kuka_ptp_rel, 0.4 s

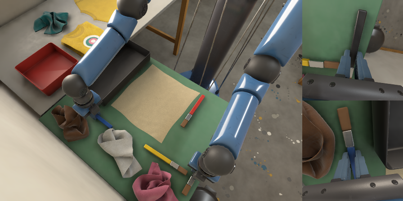R joints -1 47 29 0 -76 -90, 669 -206 816, 0 1 -100, -100 -1 0, 16. L joints 4 27 63 0 -91 -3, 597 258 815, 0 1 -100, -2 100 1, 15. Torso joints 712. Base. Camera 763 158 1503, -38 -28 -88, -60 80 1

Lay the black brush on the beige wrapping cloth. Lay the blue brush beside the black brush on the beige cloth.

R: PTP_REL {A1 0.01, A2 -0.89, A3 2.56, A4 0.00, A5 -1.66, A6 0.00}
R: GRIP(11.7)
L: PTP_REL {A1 0.05, A2 -0.14, A3 0.92, A4 0.00, A5 -0.78, A6 -0.05}
L: GRIP(11.7)
